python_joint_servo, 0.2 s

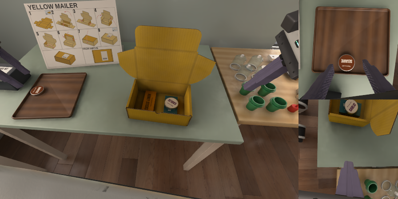R joints 122 59 -112 110 105 -78 -40, 461 -252 188, 18 13 -98, 98 -3 17, 0. L joints 106 71 -113 53 112 -87 -89, 462 592 103, 8 -21 -97, -93 -36 1, 73. Torso joints 300. Base. Head 8 53. Camera 143 11 481, 60 9 -79, 15 -99 0
right.servo_j([2.132, 1.031, -1.950, 1.927, 1.826, -1.360, -0.704])
right.gripper.move(0.000)
left.servo_j([1.847, 1.235, -1.975, 0.918, 1.956, -1.514, -1.550])
left.gripper.move(0.073)
torso.move(0.300)
base.move(0.000, 0.000, 0.000)
head.move(0.148, 0.919)

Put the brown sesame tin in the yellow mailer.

right.servo_j([2.135, 1.031, -1.948, 1.927, 1.829, -1.364, -0.705])
left.servo_j([1.816, 1.200, -1.989, 0.831, 1.973, -1.507, -1.644])
torso.move(0.299)
head.move(0.147, 0.919)
